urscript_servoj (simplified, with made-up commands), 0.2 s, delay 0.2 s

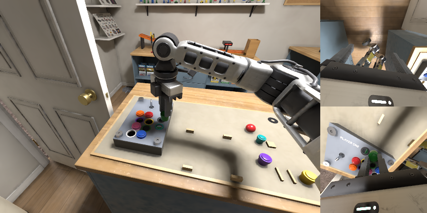R joints 86 38 -74 96 88 -104 135, 466 -170 125, 0 -1 -100, -98 -19 1, 23. L joints 110 95 -79 133 -69 113 -92, 250 359 195, 0 0 -100, 71 -70 0, 110. Torso joints 386. Base. Camera 122 -29 415, 76 -27 -59, -34 -94 0
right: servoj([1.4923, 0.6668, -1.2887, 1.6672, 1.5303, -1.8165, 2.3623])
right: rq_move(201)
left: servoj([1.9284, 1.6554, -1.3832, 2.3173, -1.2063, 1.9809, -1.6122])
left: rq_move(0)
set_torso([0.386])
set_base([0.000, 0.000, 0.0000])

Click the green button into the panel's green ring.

right: servoj([1.4993, 0.4766, -1.3262, 1.5719, 1.5048, -1.7849, 2.4552])
right: rq_move(215)
left: servoj([1.9271, 1.6561, -1.3845, 2.3200, -1.2074, 1.9781, -1.6108])
set_torso([0.387])
set_base([0.000, 0.000, 0.0003])
